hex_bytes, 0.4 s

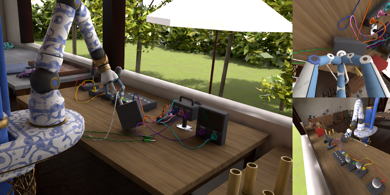R -118 454 1379, 46 86 -20, 79 -51 -36, 3, tips 0 -9 132, 8 2 136, -11 5 137. Base. Camera 1376, 1 31 95, 100 -5 0

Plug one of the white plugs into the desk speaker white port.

7D887F82E8D482F81FFFF8008397D37AC7D37BB8477D27C0800800800
